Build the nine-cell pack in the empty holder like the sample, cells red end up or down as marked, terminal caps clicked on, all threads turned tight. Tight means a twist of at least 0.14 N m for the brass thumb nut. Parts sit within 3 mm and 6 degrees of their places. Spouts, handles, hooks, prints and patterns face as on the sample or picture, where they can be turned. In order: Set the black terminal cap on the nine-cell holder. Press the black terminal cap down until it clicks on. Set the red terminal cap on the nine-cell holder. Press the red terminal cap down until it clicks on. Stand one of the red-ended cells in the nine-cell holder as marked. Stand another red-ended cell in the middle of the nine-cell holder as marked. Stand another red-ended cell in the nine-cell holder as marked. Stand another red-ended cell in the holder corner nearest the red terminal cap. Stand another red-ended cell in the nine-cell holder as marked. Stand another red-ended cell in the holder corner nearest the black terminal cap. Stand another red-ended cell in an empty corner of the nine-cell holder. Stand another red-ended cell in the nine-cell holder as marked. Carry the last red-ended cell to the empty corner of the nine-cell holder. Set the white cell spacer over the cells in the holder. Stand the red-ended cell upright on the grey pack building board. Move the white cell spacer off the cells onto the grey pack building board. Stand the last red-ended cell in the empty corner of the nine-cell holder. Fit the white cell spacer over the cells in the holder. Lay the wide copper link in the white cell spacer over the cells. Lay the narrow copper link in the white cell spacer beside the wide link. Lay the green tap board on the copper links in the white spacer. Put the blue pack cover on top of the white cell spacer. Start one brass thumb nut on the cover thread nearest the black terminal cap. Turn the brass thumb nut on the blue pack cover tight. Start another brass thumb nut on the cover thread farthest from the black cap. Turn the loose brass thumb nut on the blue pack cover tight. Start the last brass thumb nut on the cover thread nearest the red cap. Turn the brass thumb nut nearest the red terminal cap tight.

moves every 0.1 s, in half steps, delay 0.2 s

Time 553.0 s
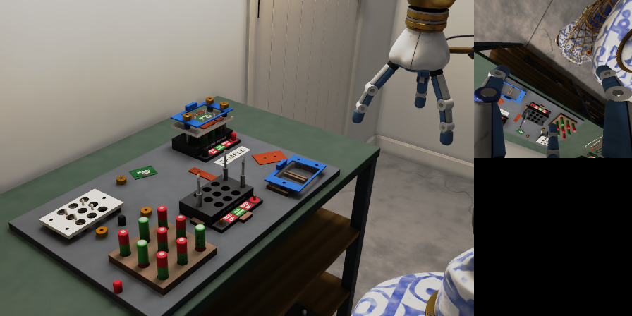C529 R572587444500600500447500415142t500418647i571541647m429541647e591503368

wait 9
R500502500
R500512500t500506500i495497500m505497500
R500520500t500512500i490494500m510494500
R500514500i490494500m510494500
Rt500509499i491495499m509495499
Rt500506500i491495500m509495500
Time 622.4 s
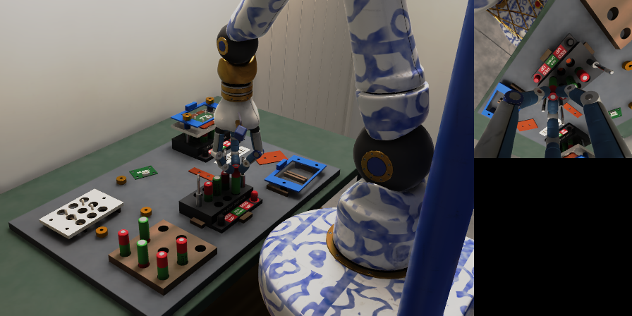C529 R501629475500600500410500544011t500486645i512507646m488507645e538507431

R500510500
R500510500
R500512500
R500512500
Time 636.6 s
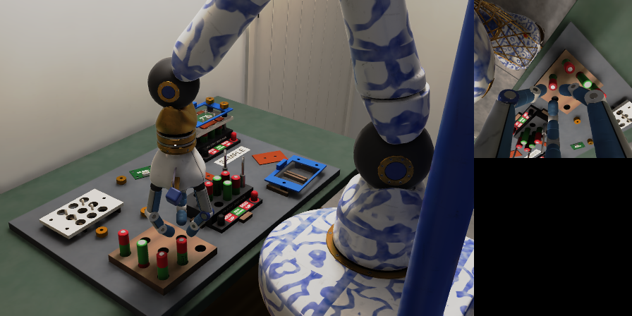C529 R478629424500600500412500547023t500480646i517510646m483510647e533507417

R501532497
R499534498m498501500
R502526499
R503514501
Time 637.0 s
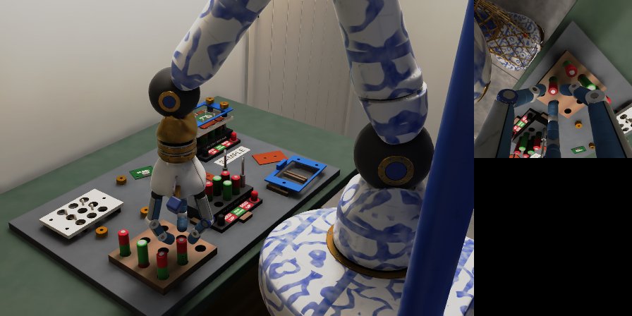C529 R478633424500600500412500547027t500478646i518511646m482511647e531508418

hold
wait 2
Rt500504500i496498500m505497500
hold
Rt500504500i496498500
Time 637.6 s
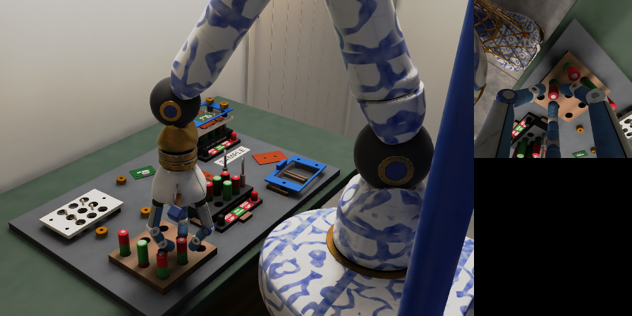C529 R478636424500600500412500547028t500478646i519511646m481511647e528509418

Rt500504500i496497500m505497499
Rt500504500i496497500
Rt500504500m503498500
Rt500506497i491495495m509495495
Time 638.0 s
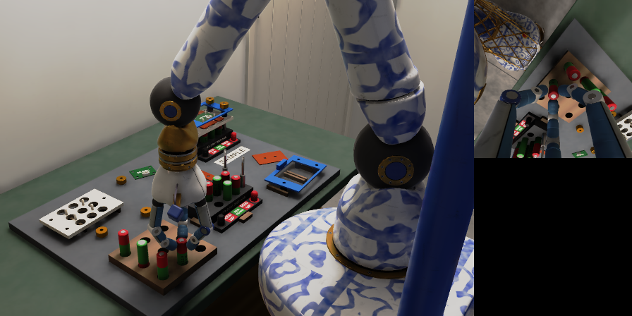C529 R478636424500600500412500547018t500483646i515509646m486508647e528509418

Rt500514492i481489487m520488487
R500498500t500518489i476486482m525486481
R500492500t500516491i478488485m522488484
R500480500t500517490i477487484m524487483
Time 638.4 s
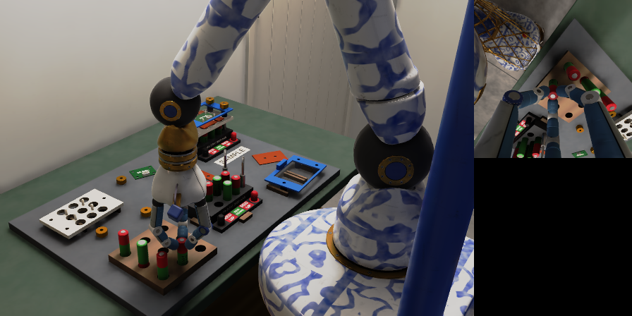C529 R478636424500600500412500547012t500486646i512507646m488506646e528509418

R500468500t500518489i475486482m525486482
R506460517t500519489i475486481m526486481
R518460546500498500500t500519488m526486480
R527468571499496498500t500520488i474485480m527485480
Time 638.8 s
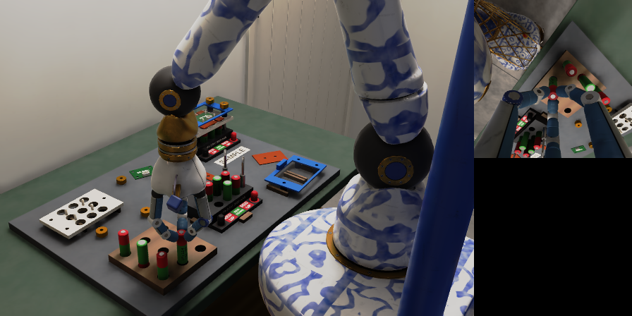C529 R478630424500600500412500547011t500486645i512507646m489506645e531507418

R534480588499494498500m527485479
R535488597502494499500i473485479
R537490600502494499500
R535492597502494499500
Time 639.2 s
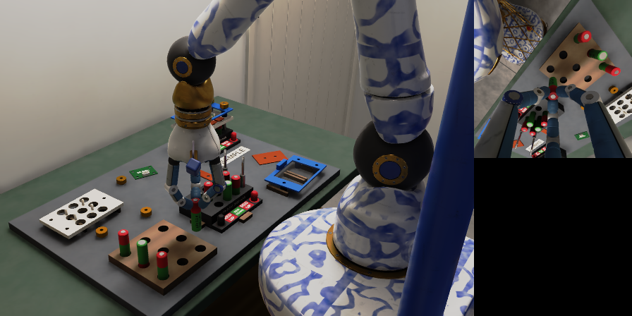C529 R484624441500600499410500544011t500486645i512507645m489506645e539505420

R532496589502494499500
R525504565502496499500
R513512535
R504514514
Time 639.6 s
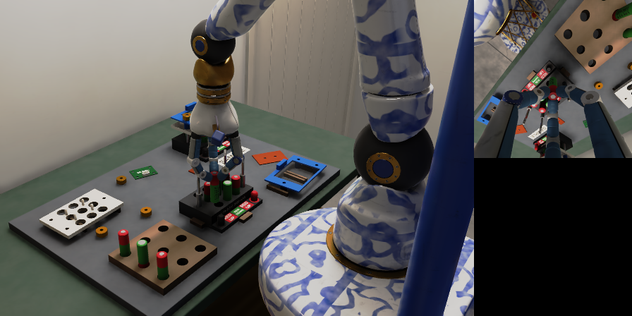C529 R492623461500600499409500540011t500486645i512507645m489506645e540506424

R502512506500498500500
R502508503
R501506502
hold
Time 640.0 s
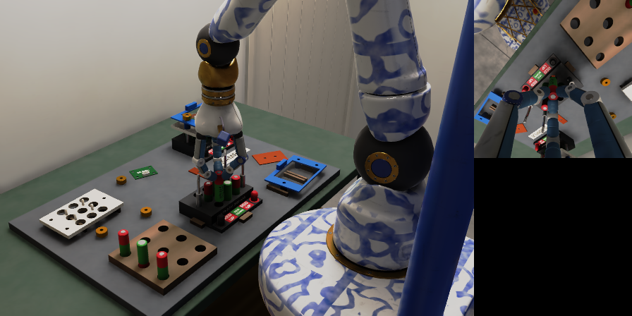C529 R493626464500600499408500539011t500486645i512507645m489506645e538506427

hold
hold
R498502501i473484479m528485478
R498506501
R498510501
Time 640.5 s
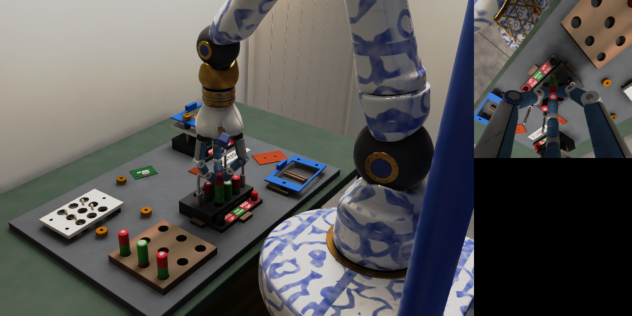C529 R493627464500600500408500539011t500486645i512507645m489506645e537507427

R498510501
R500510500
R500510500
R500510500
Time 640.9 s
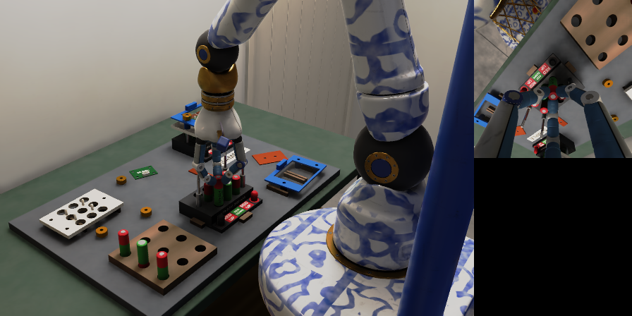C529 R493629464500600500408500539011t500486645i512507645m489506645e536507428

R500510500
R500512500
R500512500
R500510500
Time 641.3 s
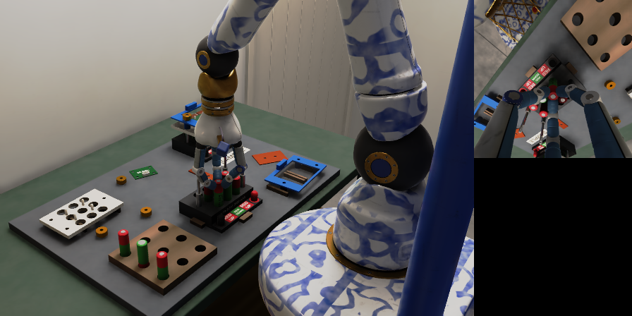C529 R493631464500600500408500539011t500486645i512507645m489506645e534508429

R500510500
R500510500
R500510500
R502510499
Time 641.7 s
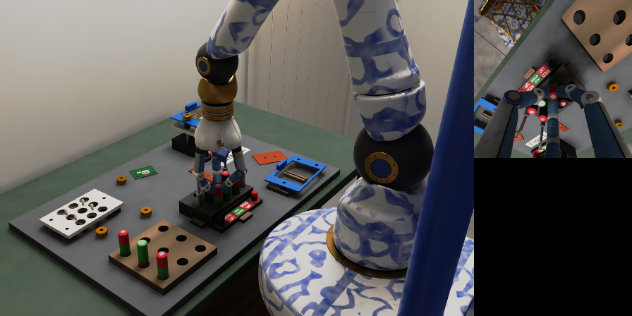C529 R492634464500600500408500539011t500486645i512507645m489506645e533509430

R502508499
R500500500
hold
hold
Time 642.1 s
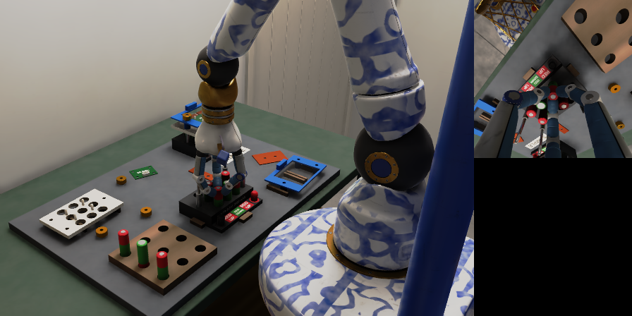C529 R493635464500600500408500539011t500486645i512507645m489506645e532509431

hold
R500500500
hold
Rt500515492i479489486m521489486
Rt500504498i493496497m507496497
Rt500499500i501500500m499500500
Rt500499500i501500500m499501500
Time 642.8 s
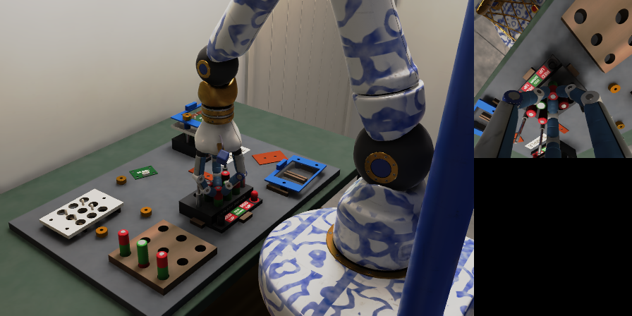C529 R493635464500600500408500539011t500486645i512507646m489507645e532509431

Rt500499500i501501500m499501500
Rt500499500
hold
Rt500499499i500500499m499500499
R500496500
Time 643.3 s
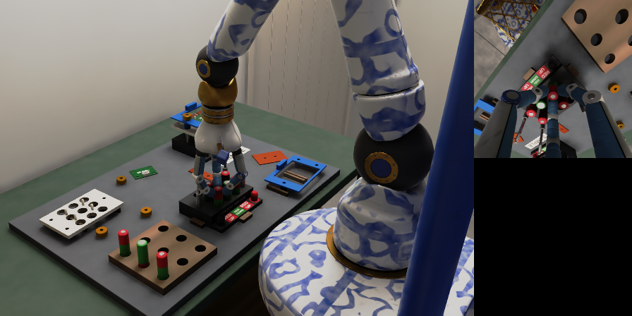C529 R493635464500600500408500539016t500484646i515508646m487508646e532509431

R500480500
R499458498500502500500
R490434492500504500500t500500501i501501501m498501501
R478424481500510500500t500499501i502501501m498502501
